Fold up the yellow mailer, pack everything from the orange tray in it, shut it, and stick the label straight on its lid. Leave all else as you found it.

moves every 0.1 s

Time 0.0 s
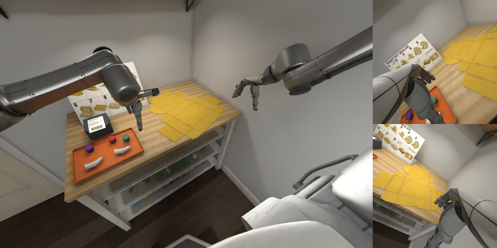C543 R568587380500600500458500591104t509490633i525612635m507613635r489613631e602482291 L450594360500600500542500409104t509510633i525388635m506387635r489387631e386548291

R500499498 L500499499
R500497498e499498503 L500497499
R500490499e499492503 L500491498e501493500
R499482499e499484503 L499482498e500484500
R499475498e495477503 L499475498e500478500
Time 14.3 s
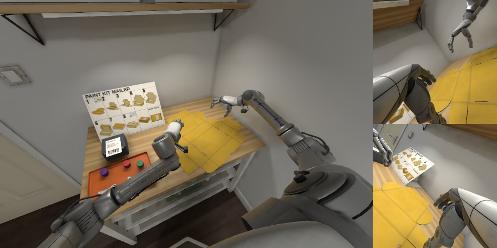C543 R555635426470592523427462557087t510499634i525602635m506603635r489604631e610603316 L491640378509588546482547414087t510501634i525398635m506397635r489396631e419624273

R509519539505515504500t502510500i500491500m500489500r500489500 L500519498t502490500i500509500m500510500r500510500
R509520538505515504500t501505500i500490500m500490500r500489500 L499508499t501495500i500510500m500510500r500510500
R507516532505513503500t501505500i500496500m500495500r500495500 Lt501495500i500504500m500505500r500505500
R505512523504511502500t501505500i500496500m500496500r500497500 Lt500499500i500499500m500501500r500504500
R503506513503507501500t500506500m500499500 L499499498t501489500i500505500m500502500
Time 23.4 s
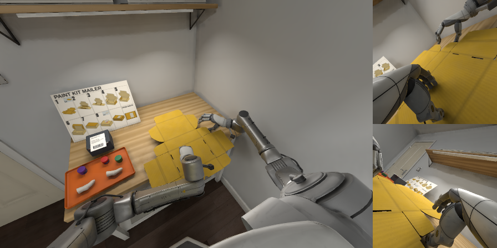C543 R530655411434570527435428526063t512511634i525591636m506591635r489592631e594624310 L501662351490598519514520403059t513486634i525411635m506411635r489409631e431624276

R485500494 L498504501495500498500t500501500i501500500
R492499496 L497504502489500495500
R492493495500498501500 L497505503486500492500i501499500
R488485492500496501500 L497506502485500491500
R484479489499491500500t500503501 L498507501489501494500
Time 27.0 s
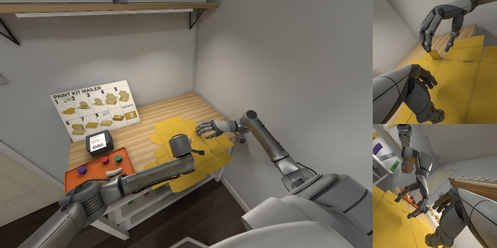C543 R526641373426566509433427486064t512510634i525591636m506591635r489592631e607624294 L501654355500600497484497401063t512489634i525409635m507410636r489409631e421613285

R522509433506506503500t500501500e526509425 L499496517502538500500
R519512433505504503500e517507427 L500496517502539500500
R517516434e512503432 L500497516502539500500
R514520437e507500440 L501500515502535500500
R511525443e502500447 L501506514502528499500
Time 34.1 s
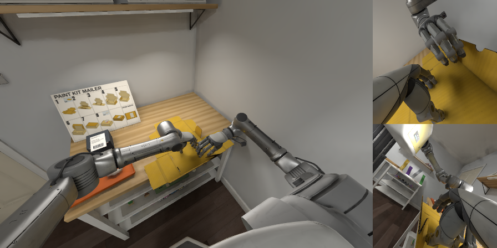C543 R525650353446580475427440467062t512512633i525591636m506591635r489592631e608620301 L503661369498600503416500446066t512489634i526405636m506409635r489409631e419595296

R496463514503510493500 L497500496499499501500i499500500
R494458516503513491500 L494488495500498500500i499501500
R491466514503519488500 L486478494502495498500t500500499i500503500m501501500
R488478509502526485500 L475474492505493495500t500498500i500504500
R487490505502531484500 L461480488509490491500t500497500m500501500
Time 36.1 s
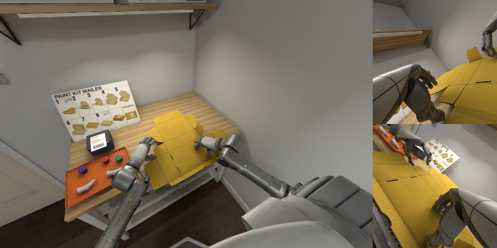C543 R524662364490598518424480562063t512510634i525590635m506590635r489592631e608631278 L453655366519570568482571432064t512489634i525409636m506410636r489409631e420647231

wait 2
Ri501501500
L499500500
Rt500502501i501502500m500503501
L500500500
hold
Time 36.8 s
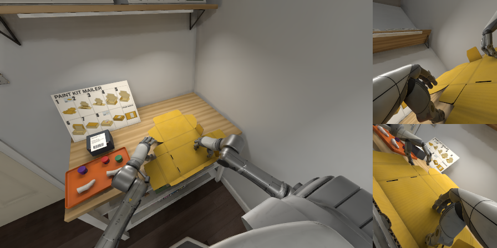C543 R524662364490598519424480562064t512511634i525591635m506590635r489592631e607631277 L453655366519570569482571432064t512489634i525409636m506410636r489409631e420647231

Ri500501500m501504501
hold
Ri499498500m500501500 L503500502
Rt500506499i499495500m500499500 L509500508
Rt500508499i499494500m500498500 L515500513
R500505499t500509499 L517500515
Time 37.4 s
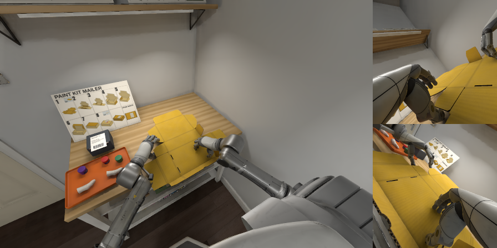C543 R524662364489598519424480562062t512512634i525590635m506589635r489592631e607631277 L457655370519570569482571432064t512489634i525409636m506410636r489409631e424647234

R499505500497500498500t500507500i500496500m500499500 L514501512
R498505501492500495500t500504500i500498500m500501500
R497505502487500492500t500502500i501500500 L507496504499501500500
R497507502484500491500t500502500 L510488507496502501500t500497500
R498507501487500492500t500501500i501501500 L516480510493505501500
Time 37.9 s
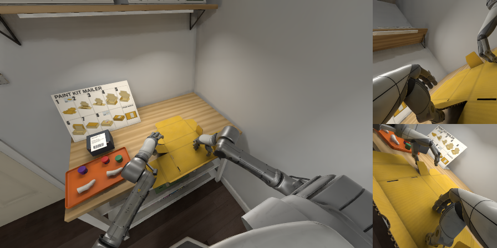C543 R523662365499600501423498564060t512513634i524588635m506588634r489592631e606628289 L462652374519573565479568430064t512490634i525409636m506410636r489409631e425645240

R499508499492500495500t500501500 L520479512492510502500
R500508498m500502501 L522482512491515503500
Rt500498500i501504501m500503501 L524487513491516504500t500498500
R501508497 L525493514491516504500
Ri501505501m500504502 L526500514492516504500
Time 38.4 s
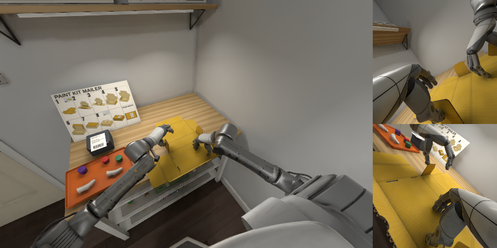C543 R523662365500600499424501564060t512512634i524588635m506588634r489592631e606627292 L476647380528583548457555429064t512489634i525409636m506410636r489409631e407629261

Ri501506501m500505502 L524505513493515503500
L521511512494510503500t501497499
Ri501507501m500505502 L519515511495505503500
Rm500506502 L517519509497502502500
Ri501508501 L511517507498501501500t500499500
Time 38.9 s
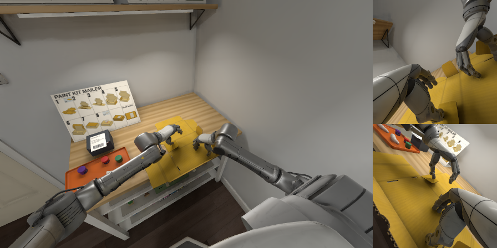C543 R523661365500600499423501564061t512512634i524588635m506589635r489592631e606627292 L485653385529588537446547430061t512487633i525409636m506410636r489409631e408616277

Rm500506502
Ri501508500 L499496497501500501500t500501501
Rm500506502 L497483488504500501500
Ri502509500 L498470477505499502500t500502501
Rm500507502 L499461467506497503500t500502500
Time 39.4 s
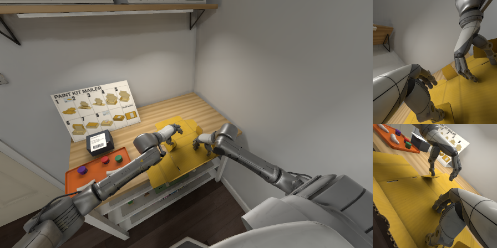C543 R523661365500600499423501564062t512512634i525591636m506589635r489592631e606627292 L486647379526588541445548432063t512488634i525409636m506410636r489409631e406619274

Ri501508500m500508502 L501460457507494503500
L500463449507492503500
Rm500509502 L495474442507489502500
L487492438507486502500
Ri501506499 L481509435508483501500e520544421
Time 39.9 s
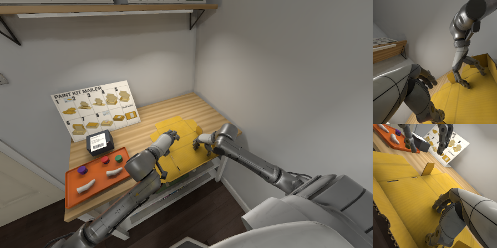C543 R523661365500600499423500564063t512512634i525592636m506589635r489592631e606627292 L482635352514582555456555429064t512489634i525409636m506410636r489409631e407636251

L480517434508482501500e528540410
Ri500504500m500509502 L486524436507485502500e532531409
Ri499500500m501511502 L500532442
Ri499498500 L513538451501497501500
Ri499496500 L522538464
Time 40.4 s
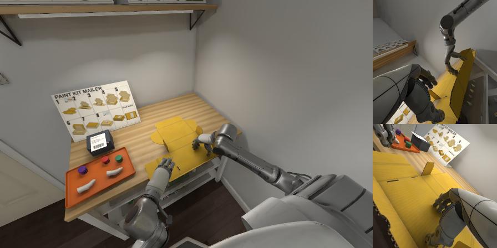C543 R523662366500600499423501564066t512511634i526597635m506589634r489592631e606627293 L480649324503577563467560427064t512489634i525409636m506410636r489409631e421649209

Ri499495500m501511502 L527533481
Ri499494501m501512503 L528523501
Ri499493501 L522513512
Ri499492501m501512503 L511506509e508502510
Ri499491500
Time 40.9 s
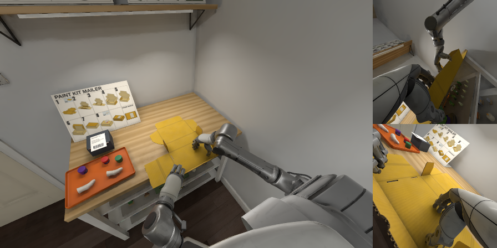C543 R523661366500600499424500564065t512511634i525595636m506589635r489592631e605627292 L490658324502578563467560427064t512489634i525409636m506410636r489409631e434651203

Rm501513503 L499500499
Ri499491500m501514503
Ri499492500 L498498505499502500500
Rm501515502 L493494515498505500500
L490490524496509499500
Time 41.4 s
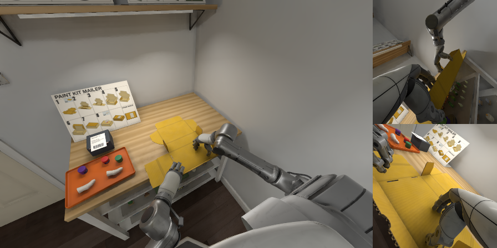C543 R523661366500600500424500565061t512511634i524587635m507590635r489592631e605627293 L488657328505579562464559428064t512489634i525409636m506410636r489409631e429651208

Ri500498500m501514502 L490487529492515498500
L495486531489519497500
Ri500499500 L501487531488520497500t500499500
Ri500500499m501515502 L509489529489520496500
Ri500501500 L516491526490520496500t500498500
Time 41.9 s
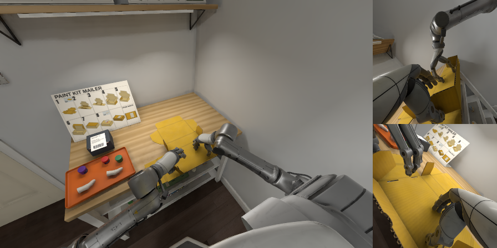C543 R523661366500600499424501565061t512511634i524587635m507590635r489592631e606627292 L491651342526587541444549433065t512491634i525409636m506410636r489409631e402637243

L521494521492518496500
Ri500503500 L525497516495515498500t500497500
Ri500503500 L528501509498513499500
Ri501504500m500515502 L530504503499512499500t501496500
L529507497500510499500
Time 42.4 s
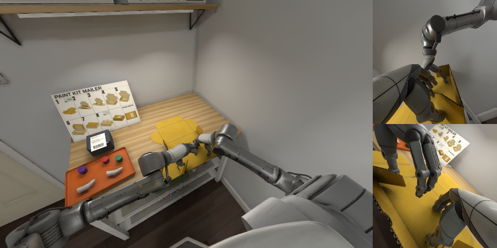C543 R523661365501600500424501565063t512511634i525589635m507590635r489592631e606627292 L504651347536589529430546445064t512490634i525409636m506410636r489409631e398621266

Ri501503501m500515503 L526509492500509499500
L519508491500507500500
L509504495
Rm500515502
L500500499500500499500t500500501
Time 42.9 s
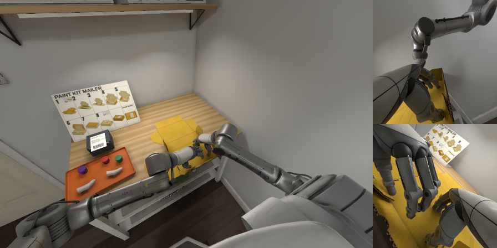C543 R523661365500600500424501564063t512511634i525590636m507591635r489592631e606627292 L512654344538589525425546452062t512487634i525409636m506410636r489409631e401619270

hold
Ri500503500 Lt500501500
hold
L499495501500498499500t499505500i500497500m500496500r500497500
L497482504500493499500t499509500i500493500m500493500r500493500
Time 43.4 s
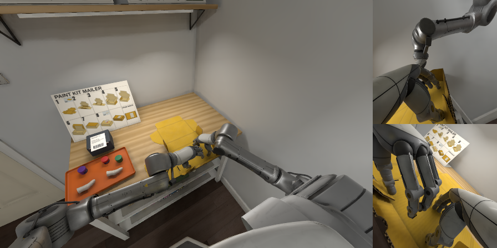C543 R523661365500600499424501564063t512511634i525590636m507591635r489592631e606627292 L511653344539589526427546450067t512490634i525407636m507407636r489407631e402620270

L495469506501489499500t498513499i500490500m500490500r500490500
Ri500504499 L494461508502486499500t498515499i500490500m500490500r500490500e510512492
L496462504501482499500t498517498i500490500m500489500r500490500
L501471496499475500500t498512498i500491500m500489500r500491500
Ri500498500 L505483487497468501500t499504500r500492500
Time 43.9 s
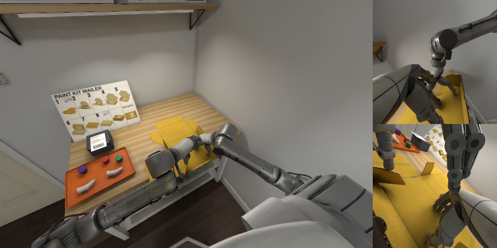C543 R523661365501600500424501564065t512511634i525594635m506590635r489592631e606627292 L510637346529588537447547429104t508513632i525390636m507390636r489390632e411629264

L509493480496464502500t500499500i500496499m500496499
L509501479495464503500t500497501e571528474
L508508481495466503500e552512491
Ri500499500 L504517487496471503500e529499506
Rm500514503 L498529496496476502500e510494513
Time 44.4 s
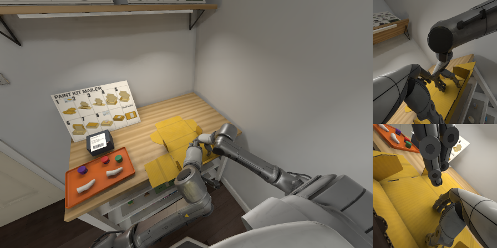C543 R523661366501600499424501564064t512511634i525591635m506591635r489592631e605627293 L512641337504592539493539408104t509510633i525389635m507388635r489387632e437641255

Ri500499501 L493532506495482502500e501490517
Ri500499501 L489523514491488501500e498487522
L487512520488493500500e497483527
L486505524487495499500e495481530
L486504522485495498500e494478531
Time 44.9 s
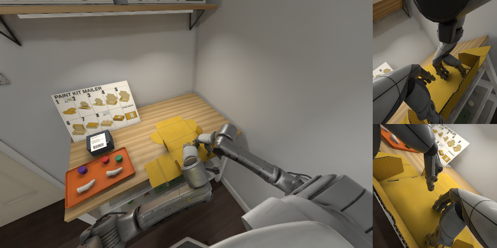C543 R523661366500600500424500564063t512511634i525591636m506591635r489592631e605627292 L506650346498598522510522403104t509512633i525389635m507387635r489387632e437634266

L490506516482496498500e493475532
L494508510480498497500e493473531
L497508505479498497500e494473529
L498509503478499497500t500498501e496473528
Ri500500499 L499510502478499496500t500497501e497472527
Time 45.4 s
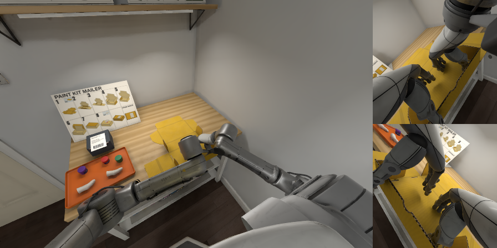C543 R523661366500600500424500564063t512511634i525591636m506591635r489592631e605627292 L505655348502599485514485402104t509512632i525389635m507387635r489387631e434620281

L499511501482499497500e496474522
L500512499490499498500e494481515
L500511498t500497501e494489508
Rm501515502 L500508498499500499500e496496503
Lm500500502
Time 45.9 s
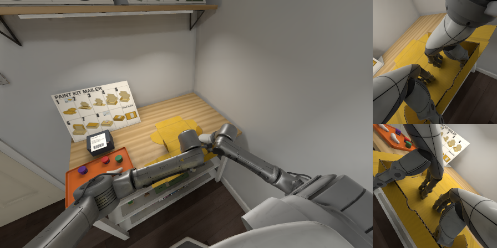C543 R523662366501600500424501564063t512511634i525590635m506591635r489592631e605627293 L505658348504596474515473405104t509511633i525389635m506387634r489387632e432612289

Lm501500502
Rt500499500
R500504501498493499500t500503500i500496500m500501501r500497500 Lm501500502
R501496505498481499500t501507500i500493500m500494500r500493500
R501486510499471500500t502510500i500490500m500490500r500491500e515466535
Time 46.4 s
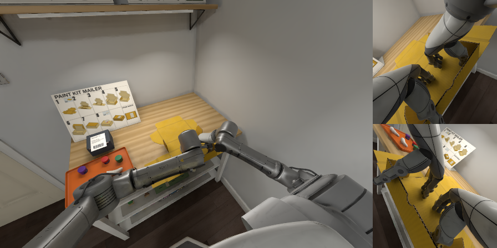C543 R523661367501600499414501551054t513516634i525585635m506588636r489587631e608623295 L505658348504597475515474405104t509510633i525389635m506389635r489387632e432611288

R502477514500467501500t502511501i500490501m500488500r500490500e513460541 Lm502498502
R502471518500467501500t502510501i500489501m500488500r500490500e506460543
R501469526500468502500t501508500i500496500m500495500 Lm502496502
R499467535499470502500t501503500i500496500m500495500r500495500 L499508497t500497501
R497466543499471503500t500504499i500496499m500498499r500496500
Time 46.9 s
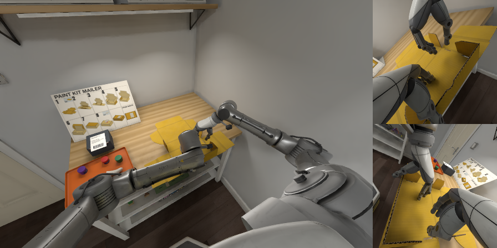C543 R524646380499600500400499498030t515528634i525574636m506574636r489574631e609605317 L505657347504597475515475404104t509510633i525389635m506389636r489387632e431612288

R496472548498472503500t501516495i499488497m500495498 Lm502496501
R494486549495474503500t500501500i500499500m500498500
R492501545492476502500t500506499i500498500m500498500 Lm502495500
R490511540492479502500t499493502i501505501m500500501
R491517530493484501500t499495501 Lt500499500
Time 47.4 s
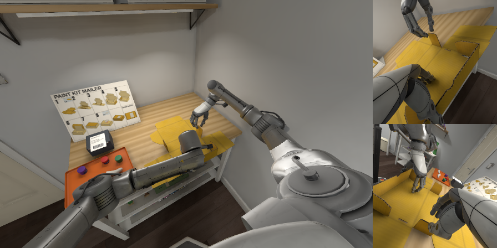C543 R521644402494599488410490457021t516533634i525570635m506571635r489572631e582594341 L505658347504597475516475404104t509510633i525389635m506389635r489387632e432612288

R494523516497491500500 Lm502494500
R498526505
R500528499 Lm502493500
R500522498 Lm502492500
R499512499
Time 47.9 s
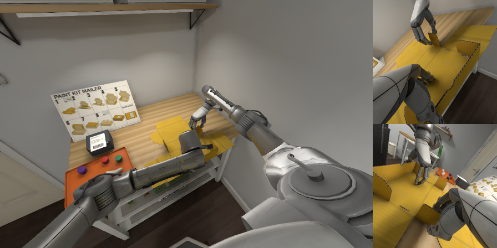C543 R520657405495599486413489453026t515530634i525572635m506571635r489572631e568595346 L505658347504597475516475405104t509509633i525389635m506388635r489387632e432612288

R499504499 Lt500501500m502493501
Lm502492501
hold
R500499499
Rt500501500m500499500r500499500 Lt500498500
R500499500t501505500i500497500m500496500r500495500 Lm502491500
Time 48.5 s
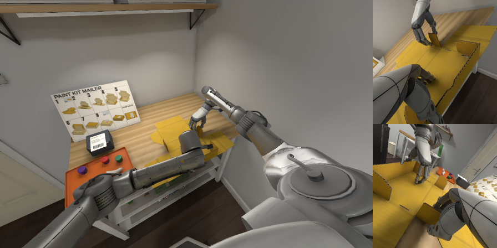C543 R520657405496599487413490453026t515530634i525572635m506571635r489572631e567595346 L505658347504597475516475404104t509510633i525389635m506388636r489387632e432612288

Ri500496500m500495500
R500499500t501504500m500495500r500495500
Rt501504500i500496500m500495500r500495500 Lt500499500
Ri500496500m500495500r500495500
Rt501504500i500496500m500495500r500495500 Lt500498500m502490499
